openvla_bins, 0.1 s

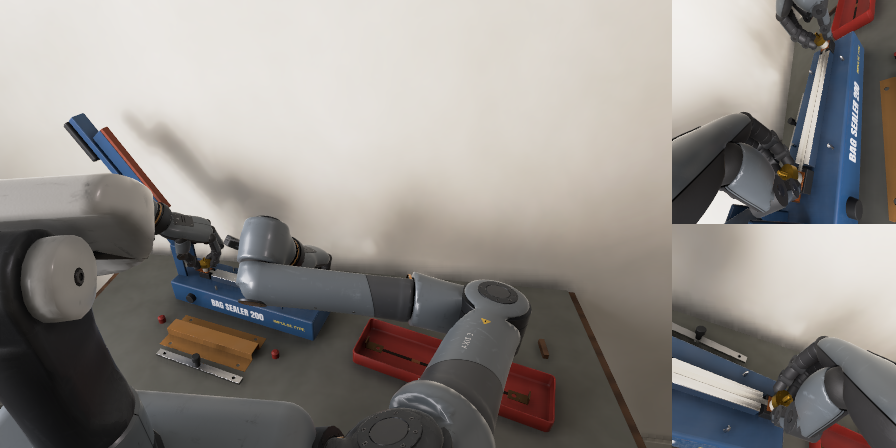R -58 130 838, 3 82 58, 59 -48 65, 14, tips 14 32 123, 25 62 125, 6 64 125, -13 41 58. L -292 82 919, -2 71 70, -92 26 -29, 14, tips 20 -33 123, 25 -65 125, 6 -61 124, -13 -41 58. Camera 673, -2 -84 -55

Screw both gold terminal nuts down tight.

128 127 128 129 129 127 1 124 115 136 129 136 132 128 135 131 128 128 128 128 128 128 128 128 128 0 127 141 137 129 118 133 128 121 132 128 128 128
